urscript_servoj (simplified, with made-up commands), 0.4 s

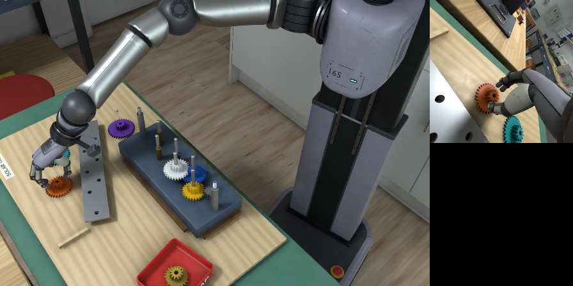R joints 99 46 39 50 -77 -30 36, 634 -439 905, 0 0 -100, 90 -45 0, 33, tips 12 17 104, 20 62 105, 5 62 105, -8 34 55. Torso joints 815. Base. Camera 928 239 1730, -54 -40 -74, -60 80 1
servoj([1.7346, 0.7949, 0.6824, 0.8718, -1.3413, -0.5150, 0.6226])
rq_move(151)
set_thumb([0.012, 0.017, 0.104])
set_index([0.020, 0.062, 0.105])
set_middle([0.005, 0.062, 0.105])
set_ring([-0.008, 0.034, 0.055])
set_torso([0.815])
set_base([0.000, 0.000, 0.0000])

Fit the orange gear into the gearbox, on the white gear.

servoj([1.7010, 0.7856, 0.6816, 0.8531, -1.3312, -0.4903, 0.6226])
rq_move(185)
set_thumb([0.012, 0.022, 0.104])
set_index([0.020, 0.056, 0.105])
set_middle([0.005, 0.058, 0.105])
set_base([0.000, 0.000, -0.0002])
